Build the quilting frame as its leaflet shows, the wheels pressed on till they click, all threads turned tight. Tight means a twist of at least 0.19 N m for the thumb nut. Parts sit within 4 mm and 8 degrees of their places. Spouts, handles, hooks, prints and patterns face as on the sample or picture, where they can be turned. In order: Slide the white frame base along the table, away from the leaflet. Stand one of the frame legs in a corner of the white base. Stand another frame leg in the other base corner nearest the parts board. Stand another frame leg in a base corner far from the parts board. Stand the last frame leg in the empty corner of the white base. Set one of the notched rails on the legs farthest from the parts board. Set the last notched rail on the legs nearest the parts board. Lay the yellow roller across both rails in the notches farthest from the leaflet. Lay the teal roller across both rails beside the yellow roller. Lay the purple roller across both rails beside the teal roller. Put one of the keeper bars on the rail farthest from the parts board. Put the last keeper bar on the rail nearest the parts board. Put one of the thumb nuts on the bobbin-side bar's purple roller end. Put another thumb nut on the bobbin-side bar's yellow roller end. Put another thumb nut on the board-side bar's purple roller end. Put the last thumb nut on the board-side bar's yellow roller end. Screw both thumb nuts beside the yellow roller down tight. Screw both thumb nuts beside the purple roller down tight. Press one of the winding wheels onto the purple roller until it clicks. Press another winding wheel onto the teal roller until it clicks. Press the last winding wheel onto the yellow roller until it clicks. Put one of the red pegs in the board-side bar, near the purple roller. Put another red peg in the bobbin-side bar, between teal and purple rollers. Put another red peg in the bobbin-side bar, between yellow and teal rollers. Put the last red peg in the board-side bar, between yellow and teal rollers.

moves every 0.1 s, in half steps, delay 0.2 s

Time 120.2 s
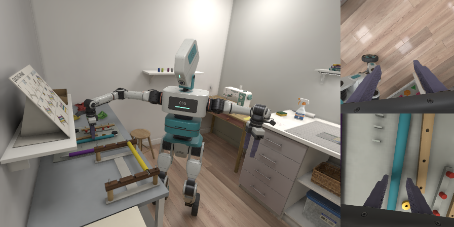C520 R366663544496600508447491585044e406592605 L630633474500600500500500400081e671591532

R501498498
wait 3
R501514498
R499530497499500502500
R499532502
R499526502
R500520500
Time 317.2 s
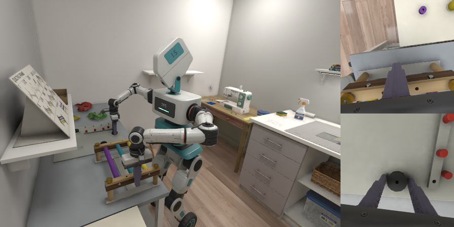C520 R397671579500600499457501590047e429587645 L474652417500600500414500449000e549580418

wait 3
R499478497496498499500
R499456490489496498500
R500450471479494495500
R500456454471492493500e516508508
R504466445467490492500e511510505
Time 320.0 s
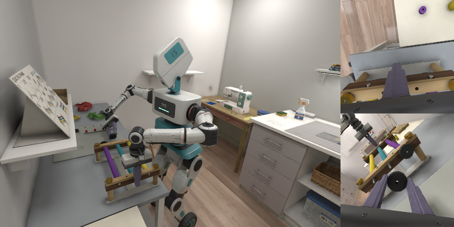C520 R412649524539529413430571492046e421590638 L474652417500600500414500449000e549579418

R519496462467490509500
R519498465469490510500
R517496468471490511500
R515500474477492509500
R512502482484496506500
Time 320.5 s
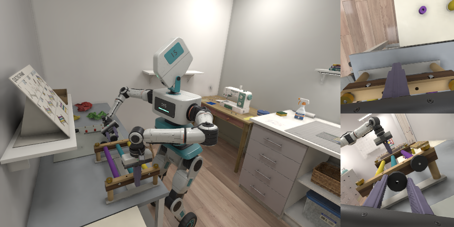C520 R417649514547507412426557465046e410593625 L474652417500600500414500449000e549579418

R507500490491498503500
hold
R500500500
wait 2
R502502497 L496500507
R504504493 L494500513
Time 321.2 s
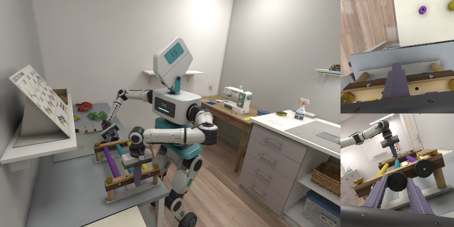C520 R419649511550499413425550456046e407597618 L474652417500600500414500449000e549579418

R507502490 L493500514
R508500488 L492500512
R509500487 L494500508
R509500487 L497500505
R507500486 L498500503
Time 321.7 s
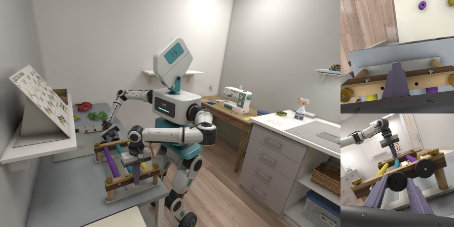C520 R420649509550499413425550456046e407597617 L472652420500600500414500449000e547579418

R506500487
R506500492
hold
hold
hold
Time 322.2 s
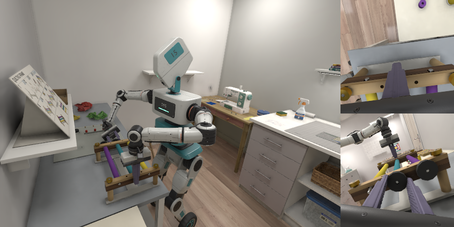C520 R422649505550499413425550456046e406598616 L472652420500600500414500449000e547579418

R503500495 L498500503
R505500489 L496500507
R509500487500498500500 L493500510
R511500483 L492500516
R513500480 L488500521
R516500477 L486500524
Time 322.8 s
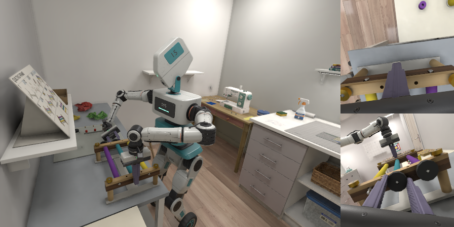C520 R422649505550499414425550456046e406598615 L472652420501600499414500449000e546579418

hold
hold
R511500483e495498489 L490500518
R507500493e496494492 L495500511
R504500498e498496496 L498500503
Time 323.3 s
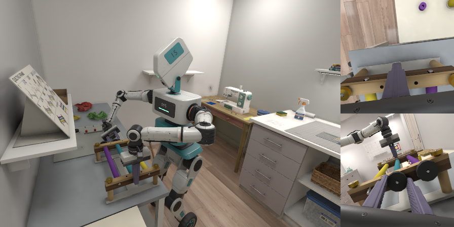C520 R422649505551499414426550456046e405599615 L472652420502600498414500448000e546579418

R499502504e503498507 L502500497
R497502508e503500507 L509500487
R494502508 L512500482
L508500488
hold
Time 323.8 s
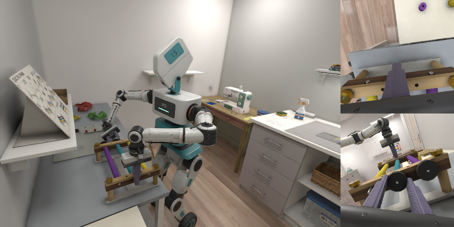C520 R422649505551499414426550456046e405598615 L473652418500600500414500449000e548580418

L500500500
hold
hold
R499502502
R501502498
hold
R501502498
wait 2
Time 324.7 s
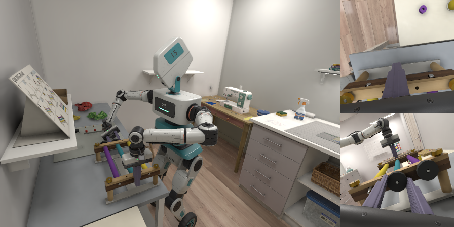C520 R422649505551499414426550456046e405598615 L474652417500600500414500449000e549580418

R501502498502500501519
hold
hold
hold
hold
hold
